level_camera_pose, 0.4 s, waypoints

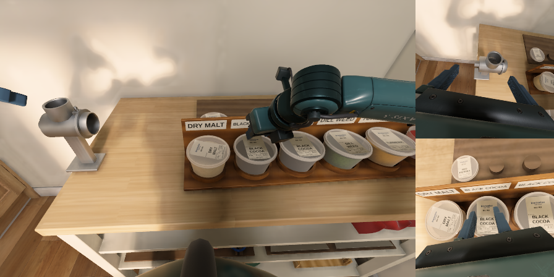R 130 294 357, -12 82 55, 98 0 22, 38. L -395 157 291, 7 71 70, 99 0 -10, 110. Base. Head -2 41. Camera 1247, 0 66 75, 100 0 0
R533574339488582555598500522038 L401539323507571570599500490110 B500500500 E500500

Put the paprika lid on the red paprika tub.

R524564353493588546599500514096
